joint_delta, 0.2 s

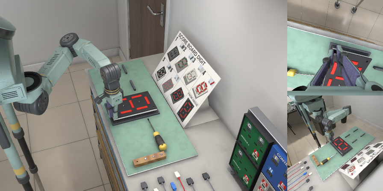R joints -55 98 73 131 73 97 87, 562 -73 65, 0 0 -100, -24 97 0, 8. Torso joints 618. Base. Camera 333 -1082 1115, 26 69 -67, 94 -34 0

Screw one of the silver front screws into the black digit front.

R499492496499502512811492 B500500500
